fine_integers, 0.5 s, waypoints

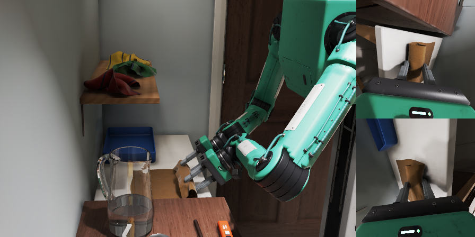R 462 -106 35, 80 -1 -60, -60 -1 -80, 36. L 463 26 35, 79 0 -61, 61 0 79, 37. Base. Camera 639 1175 618, -10 -95 -30, -99 10 2
46195,-10649,3483,-16733,16699,-8384,3634,46316,2587,3533,16710,16714,8246,3667,0,0,0

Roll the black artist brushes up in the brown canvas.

45384,-10628,3575,-15695,15680,-9416,3318,45458,2704,3638,15640,15711,9317,3253,-3,-9,-3
